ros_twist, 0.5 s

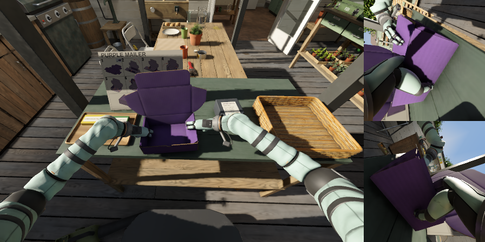R 505 -53 58, 40 37 -84, -1 92 39, 29, tips 11 20 103, 18 60 104, 3 63 104. L 495 170 17, 41 -3 -91, -9 99 -7, 4, tips 13 -30 104, 19 -46 104, 4 -47 103. Base. Head 0 45. Camera 130 -1 578, 63 0 -78, 0 -100 0

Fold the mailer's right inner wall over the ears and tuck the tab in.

right_twist: {linear: {x: 0.000, y: 0.001, z: -0.016}, angular: {x: -0.21, y: 0.00, z: 0.01}}
right_gripper: {position: 0.014}
right_thumb: {thumb_x: 0.002, thumb_y: 0.012, thumb_z: -0.002}
right_index: {index_x: 0.000, index_y: -0.010, index_z: -0.002}
right_middle: {middle_x: 0.000, middle_y: -0.008, middle_z: -0.001}
left_twist: {linear: {x: 0.000, y: 0.000, z: 0.000}, angular: {x: 0.00, y: 0.00, z: 0.00}}
left_gripper: {position: 0.000}
left_thumb: {thumb_x: 0.000, thumb_y: 0.000, thumb_z: 0.000}
left_index: {index_x: 0.000, index_y: 0.000, index_z: 0.000}
left_middle: {middle_x: 0.000, middle_y: 0.000, middle_z: 0.000}
cmd_vel: {linear: {x: 0.000, y: 0.000}, angular: {z: 0.000}}
head: {pan: 0.00, tilt: 0.00}
